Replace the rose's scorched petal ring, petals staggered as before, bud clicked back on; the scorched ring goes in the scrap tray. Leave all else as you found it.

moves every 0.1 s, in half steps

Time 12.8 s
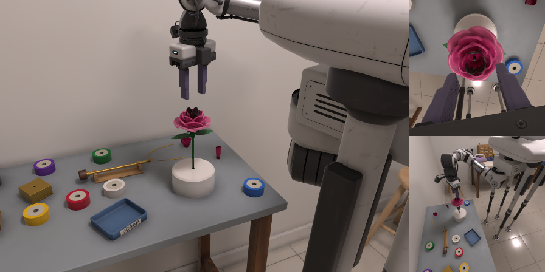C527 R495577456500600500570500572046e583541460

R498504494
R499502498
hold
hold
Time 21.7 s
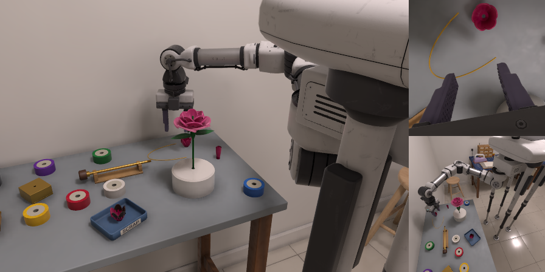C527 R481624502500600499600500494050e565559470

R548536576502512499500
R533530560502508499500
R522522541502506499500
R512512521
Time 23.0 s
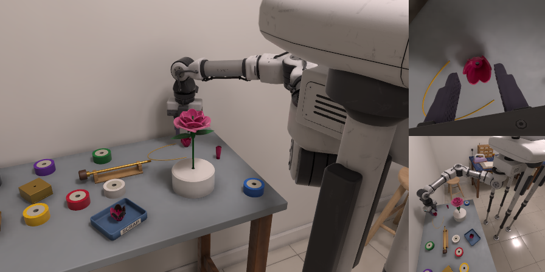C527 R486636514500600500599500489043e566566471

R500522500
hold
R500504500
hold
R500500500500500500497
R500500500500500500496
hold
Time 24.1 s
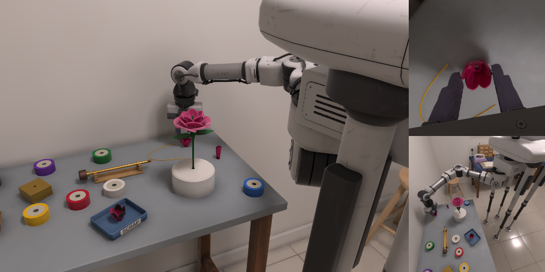C527 R486638514500600500599500489036e565568471

hold
hold
R500500500500500500497
R500500500500500500496
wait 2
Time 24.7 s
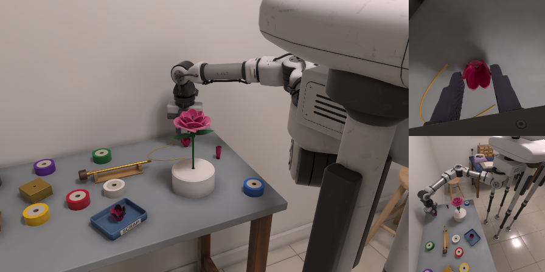C527 R486638514500600500599500489033e565568471

R500484500
R500468500
R500460500
R500462500
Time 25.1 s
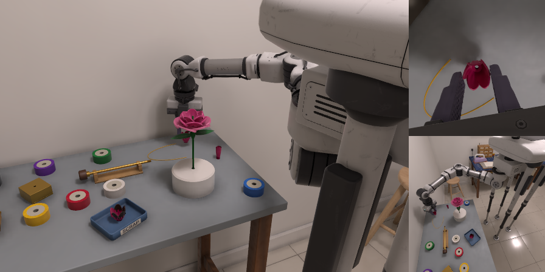C527 R486633514500600500599500489033e566565471

R500476500
R500492500
hold
hold
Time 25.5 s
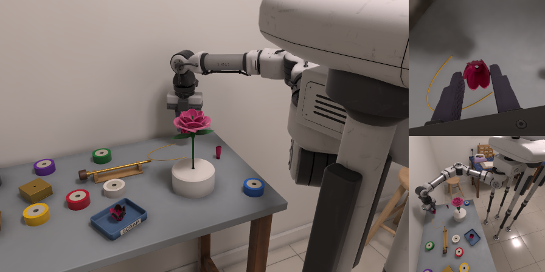C527 R486630514500600500599500489032e566563470

R502486489500496500500
R504470475500490500500
R506450459500480500500
R508436448500474500500
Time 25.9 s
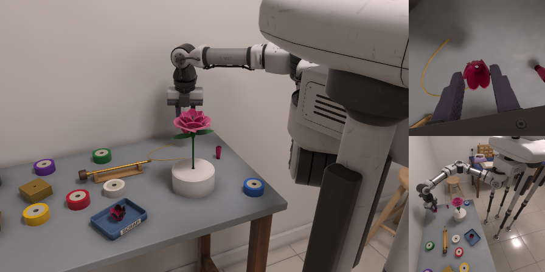C527 R487622507500600500600500500032e569560469

R511426443500470500500
R509420439498468501500
R509416439498468501500
R508414441497468499500
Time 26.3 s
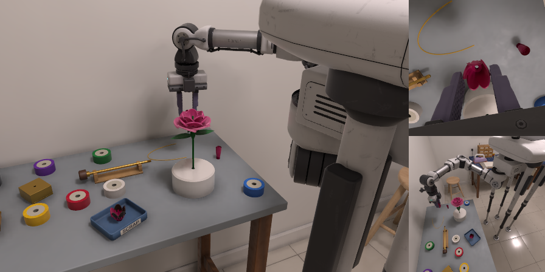C527 R490605494499600501597500523032e575551466

R508412441497468499500
R506412442498468501500
R505414440500468500500e511454479
R507416438500468500500
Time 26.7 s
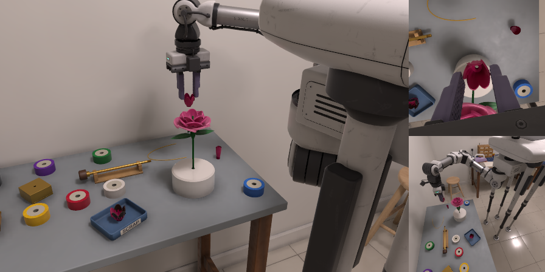C527 R491586482500600501589500545032e579542462

R507420433498468501500
R509430428497468499500
R510452419497468499500
R511476417500472500500
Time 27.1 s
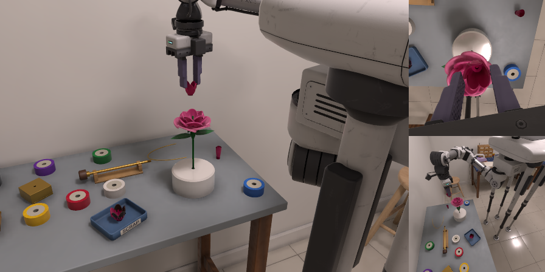C527 R493573465500600500576500565032e581536458

R511496434500478500500
R508504452497486499500
R505506473497492499500
R501506485
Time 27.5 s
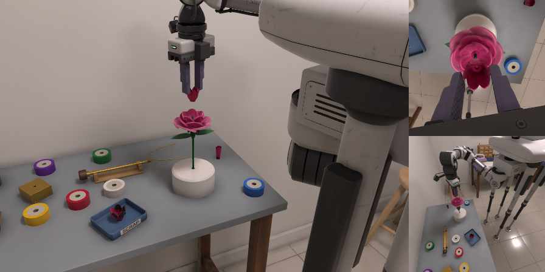C527 R495574456500600500569500572032e583536457

hold
R501502497
hold
hold
hold
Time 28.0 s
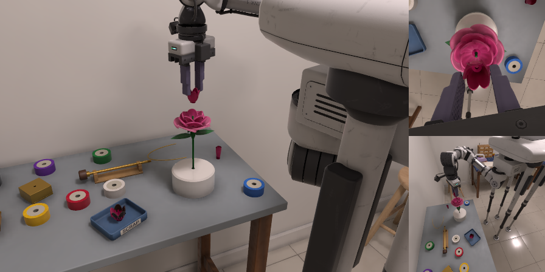C527 R495574455500600500569500572032e583537457

R498512501
R499524498
R499532498
R500536500e507508502
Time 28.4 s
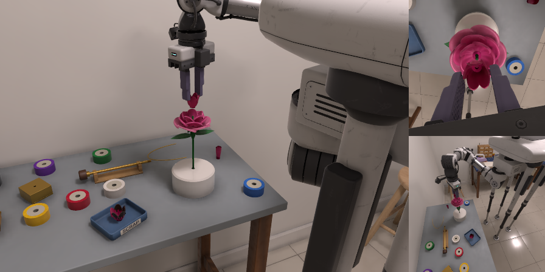C527 R495579455500600500569500572032e584538458

R500528500
R500518500
R500512500
R500510500
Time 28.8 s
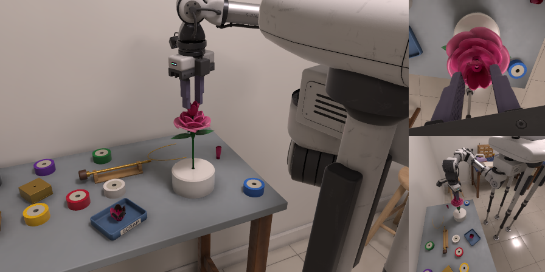C527 R495583455500600500569500572032e584539459

R500510500
R500508500
R500504500
R500502500
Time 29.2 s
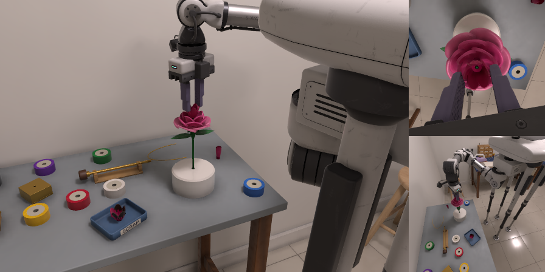C527 R495585455500600500569500572032e585540459

hold
hold
R500506500
R500512500
R500514500
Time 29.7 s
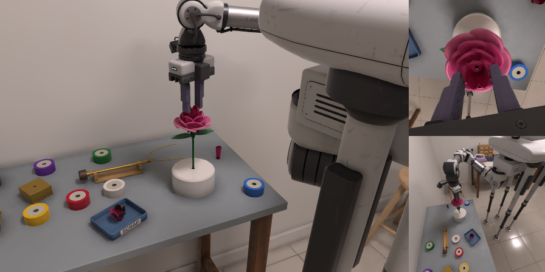C527 R495586455500600500569500572032e585541459

R500510500500500500510
hold
R500502500
hold
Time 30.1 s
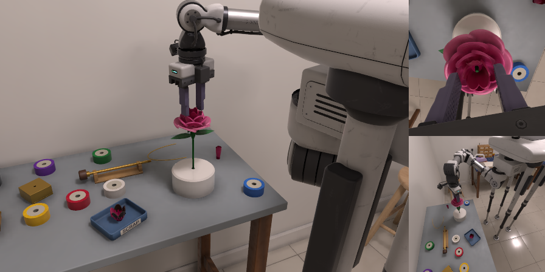C527 R495588455500600500569500572042e585541459

hold
hold
R500480500500500500497
R501460508
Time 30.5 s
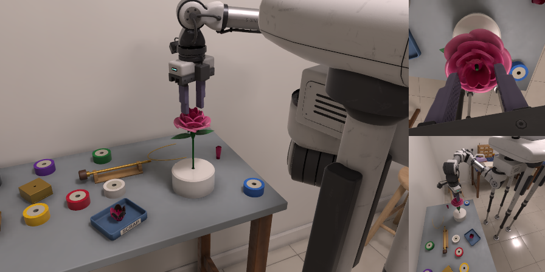C527 R495585456500600500569500572042e585541459

R501456536
R501466570500500500497
R505496592
R511530596500502500497
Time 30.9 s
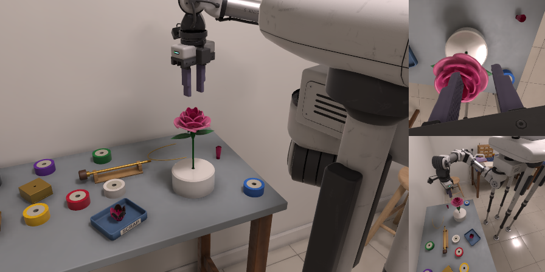C527 R496581471500600500569500572033e584541460

R518560589e511536511
R524578576e518540508
R529590562
R535596549
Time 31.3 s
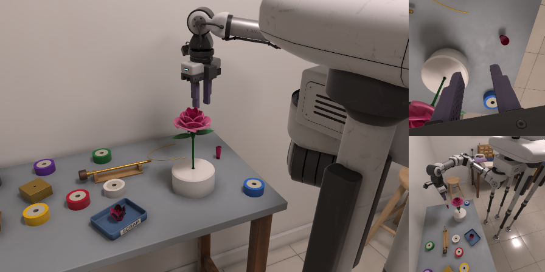C527 R501598486500600499570500571033e587550462

R538600539
R540600532
R541598523
R540590517
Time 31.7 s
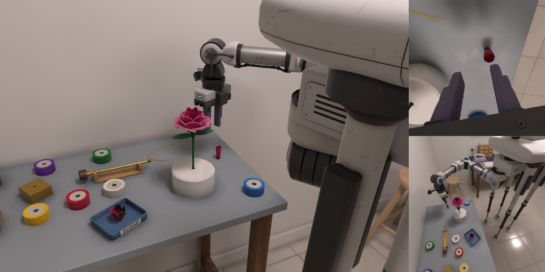C527 R510619493500600500570500571033e594562462

R532570511
R522548509
R510526503
R503508501
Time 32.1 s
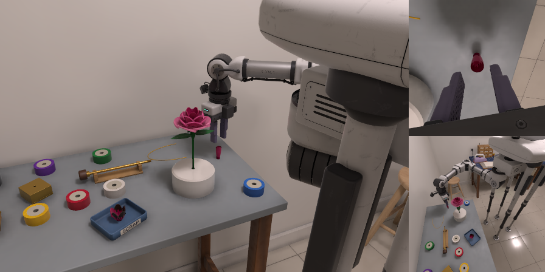C527 R513628494500600500570500571033e598568460

hold
hold
R500510500
R499522498
R499532498
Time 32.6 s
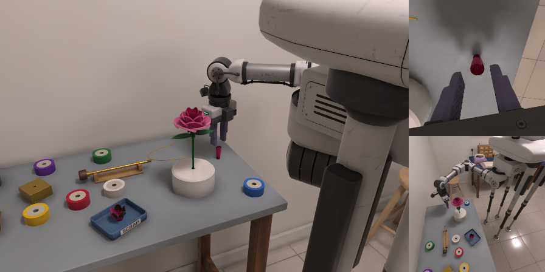C527 R513631494500600500570500571033e598569461

R499534498
R500530500
R500522500
hold
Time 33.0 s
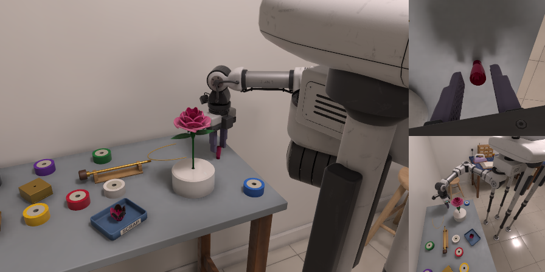C527 R513637494500600500570500571033e598572461

hold
R500500500500502500483
hold
R500500500500500500500
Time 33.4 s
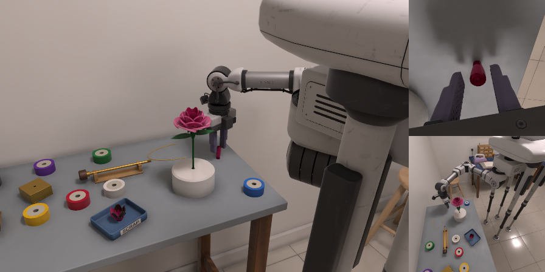C527 R513637494500600500571500571033e598572461

hold
hold
hold
hold
hold
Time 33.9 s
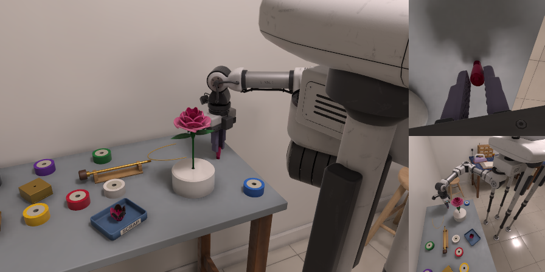C527 R513637494500600500571500571018e598572461

R500486500
R500470500
R500460500
R500460500
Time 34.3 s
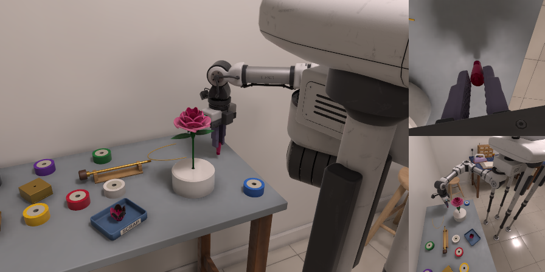C527 R513631494500600500570500571017e598569461

R500476500
R500492500
hold
hold
R498484494
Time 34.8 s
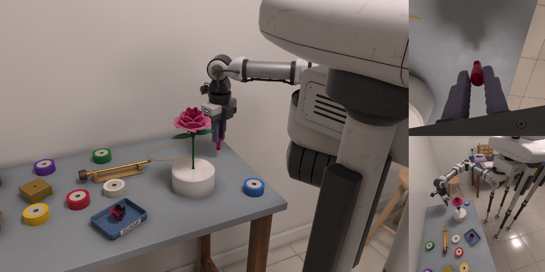C527 R513628494500600500570500571017e598567460

R495464487
R490438478
R487418471
R485406467
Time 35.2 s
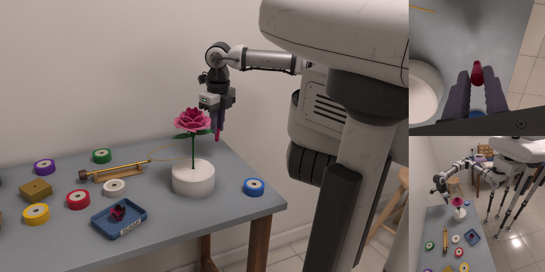C527 R512616490500600500570500571017e597561460

R485402465
R483402461
R485404459
R482404458
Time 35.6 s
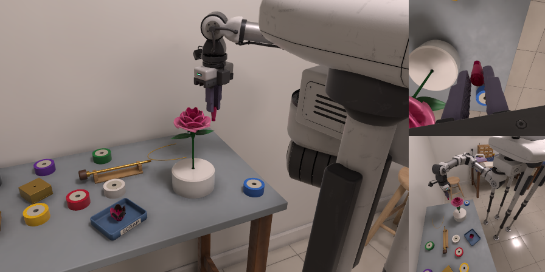C527 R508595481500600500570500571017e595550458

R479406455
R475412445
R471422438e474448488
R463444430e471454492
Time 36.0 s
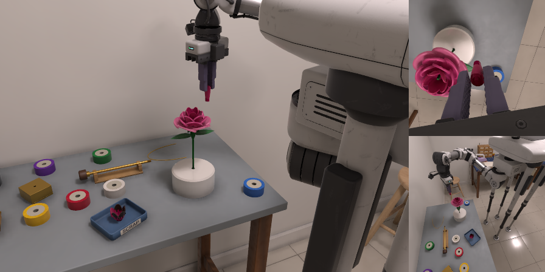C527 R503576470500600500570500571017e590539456

R458468428e467466497
R463492441e473480502
R474508460
R485512478
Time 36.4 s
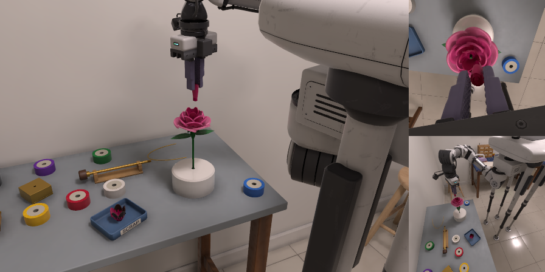C527 R496573457500600500570500571017e584534456

R491508488
hold
hold
R500500500
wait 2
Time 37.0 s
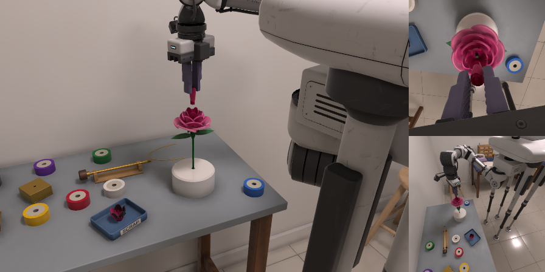C527 R495574455500600500570500571017e584534456

R500516500
R500530500
R500534500
R500530500
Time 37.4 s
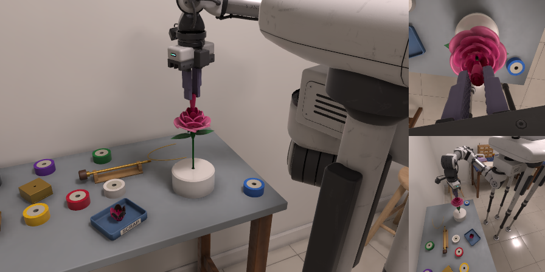C527 R495579456500600500570500571017e584536457

R500522500
R500514500
R500512500
R500510500
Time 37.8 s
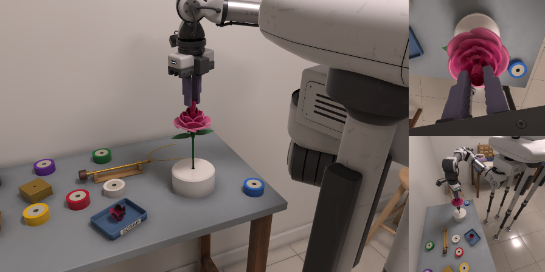C527 R495583456500600500570500571017e584538458

R500506500
hold
hold
hold
R500504500
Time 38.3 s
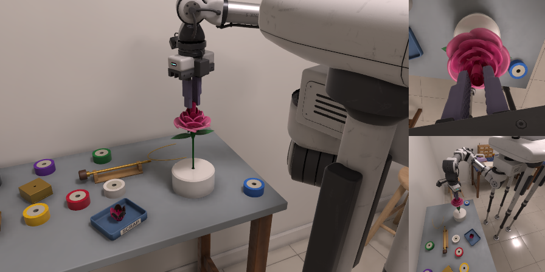C527 R495584456500600500570500571017e584538458

R500508500500500500491
hold
R500502500
hold
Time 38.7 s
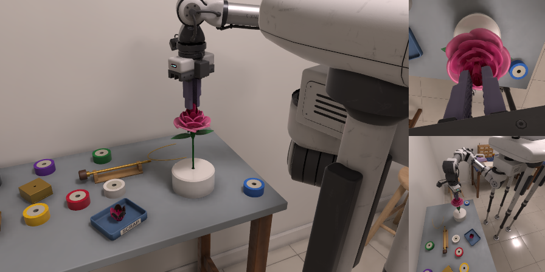C527 R495584455500600500570500571013e585539458

R500502500
R500510500
R500516500
R500522500500500500495
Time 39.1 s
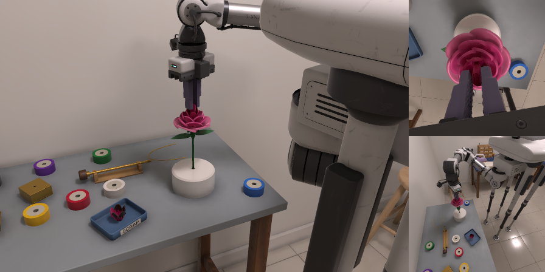C527 R495585455500600500570500571012e585539458

R500526500
R500526500e503504501
Re502502499
hold
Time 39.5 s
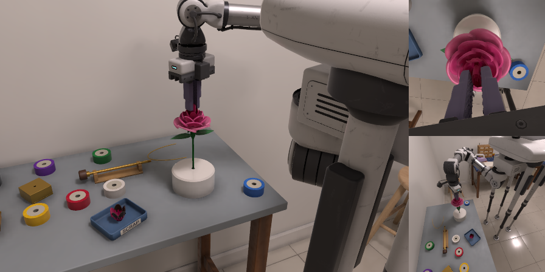C527 R495585455500600501570500571012e585539458

hold
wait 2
R498514501497500499510
R498508501497500499505
R500504500
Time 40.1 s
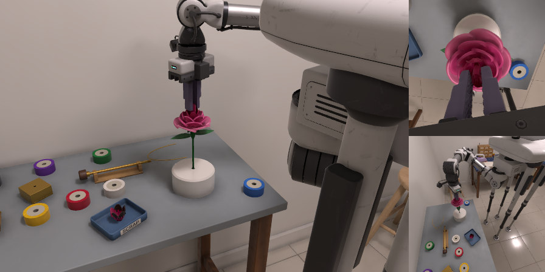C527 R495586455500600500570500571020e585539458

R500496500
R500492500
R498492501
R500492500
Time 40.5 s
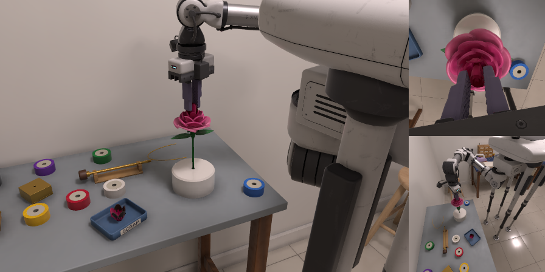C527 R495585456500600500570500571018e585539458

hold
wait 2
R500498500500500500514
R500500500
hold
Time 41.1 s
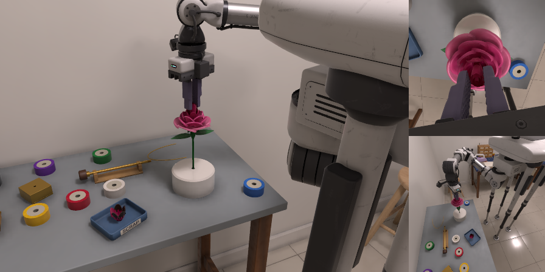C527 R495585456500600500570500571018e585538458

R500496500
R500486500
R500474500
R501456497
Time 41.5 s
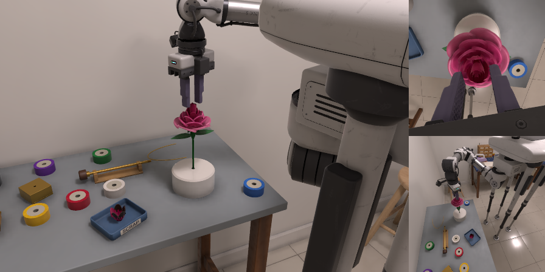C527 R495582456500600500570500571032e584537457

R501440497
R508434493
R511438485e506470481
R513454482e508476482
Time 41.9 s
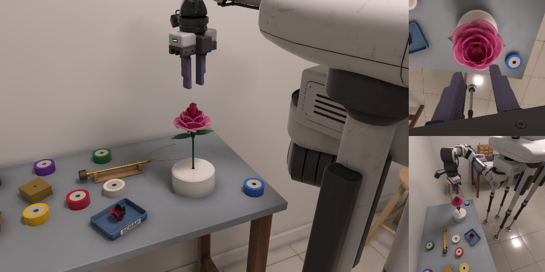C527 R496568454500600500570500571032e584532455

R511472485
R508488493
hold
hold
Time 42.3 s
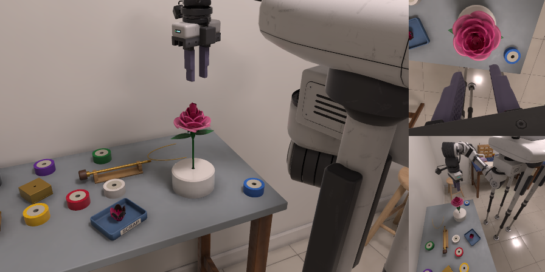C527 R498565452500600500570500571032e585531453

hold
hold
hold
hold
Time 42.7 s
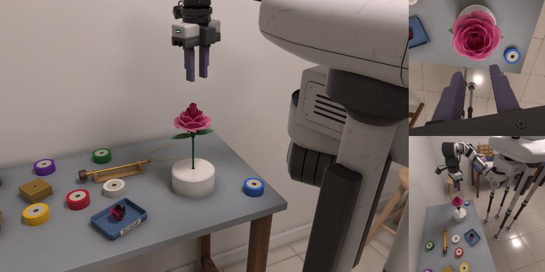C527 R498565452500600500570500571032e585531453

hold
hold
hold
hold
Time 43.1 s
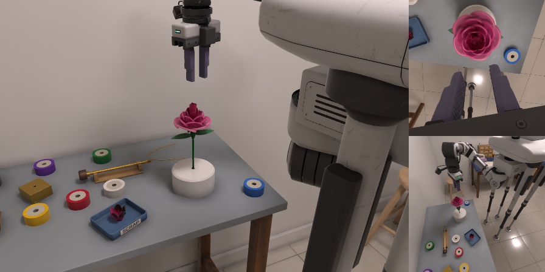C527 R498565452500600500570500571032e585531453

done
